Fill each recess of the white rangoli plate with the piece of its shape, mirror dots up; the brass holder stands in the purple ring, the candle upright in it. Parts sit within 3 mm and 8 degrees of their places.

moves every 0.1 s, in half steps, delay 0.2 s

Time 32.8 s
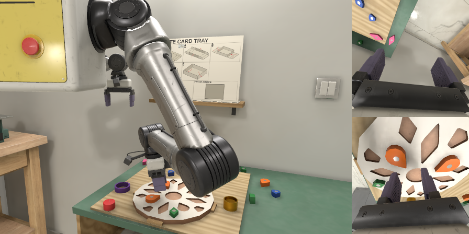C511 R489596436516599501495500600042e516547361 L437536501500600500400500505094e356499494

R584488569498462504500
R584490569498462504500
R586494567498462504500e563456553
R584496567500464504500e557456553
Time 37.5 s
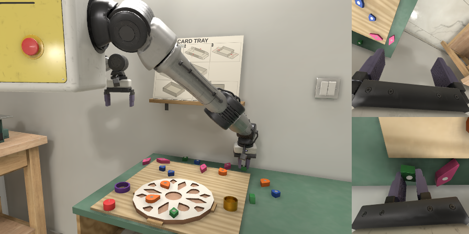C511 R578605508503598517401500515022e538529435 L437536501500600500400500505094e356499494

R422466459500512502500
R412472454500514502500
R407478452498514502500
R405484452498514502500
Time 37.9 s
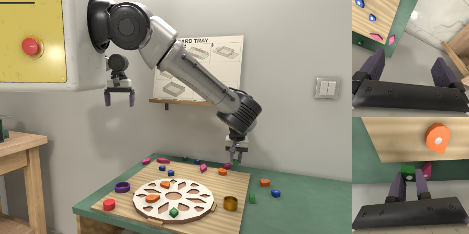C511 R567597502505598517402501521022e545528418 L437536501500600500400500505094e356499494

R405490452500514502500
R405494452500514502500
R405496452500514500500
R405498452500514500500
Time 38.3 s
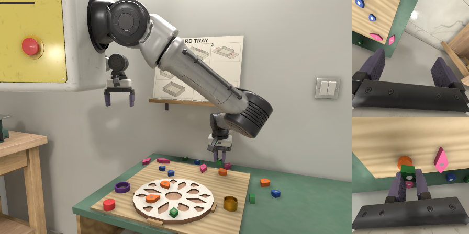C511 R545593491506598517405500533022e548528405 L437536501500600500400500505094e356499494

R405502452500512502500
R405506450498512502500
R407510452498514500500
R410514454500514500500
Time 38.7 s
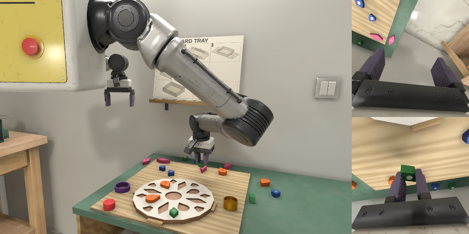C511 R527593482507598516409500541022e546531397 L437536501500600500400500505094e356499494

R416516457500512500500
R428520462500510500500
R443522471500508502500
R462522481500506502500
